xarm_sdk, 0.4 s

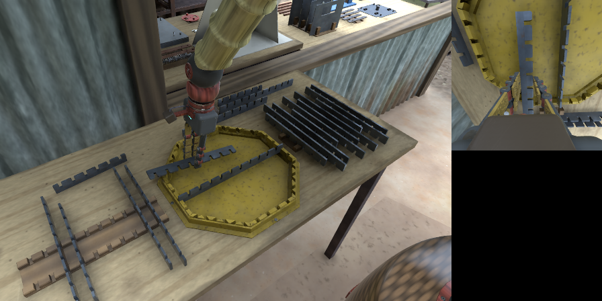R 693 118 58, 6 11 -99, -100 -2 -6, 29. Base. Camera 141 358 662, 61 -38 -69, -50 -86 3
arm.set_servo_cartesian([693.0, 117.9, 58.1, -176.6, 6.1, -88.8])
arm.set_gripper_position(188)
base.move(0.0, 0.0, 0.0)

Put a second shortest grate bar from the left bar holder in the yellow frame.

arm.set_servo_cartesian([654.9, 56.0, 101.7, -177.1, 5.4, -88.3])
arm.set_gripper_position(0)
